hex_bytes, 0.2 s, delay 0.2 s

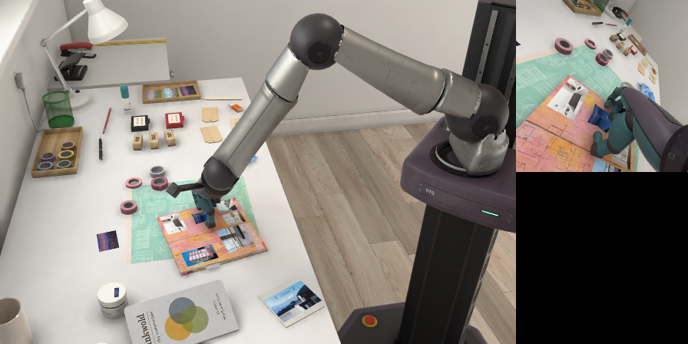R -136 863 1066, 0 100 1, -38 -1 92, 33, tips 15 14 109, 15 80 110, 6 44 74, -9 40 66, -21 39 59. Camera 870, 0 56 83, 100 0 0

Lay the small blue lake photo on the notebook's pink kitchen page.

804801763800800800A69800800800800800800800800800800800800800800800
